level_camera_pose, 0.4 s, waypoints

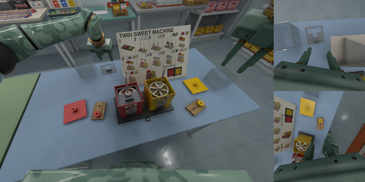R 289 194 238, 0 100 0, 71 0 -71, 34. L -177 354 492, 1 96 28, 100 1 -5, 52. Base. Head 0 54. Camera 497, 0 81 59, 100 0 0
R572548309500600500571500429034 L456589373501596528600501495052 B500500500 E500500

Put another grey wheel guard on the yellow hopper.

R572549309 L451606383488593536595500532052
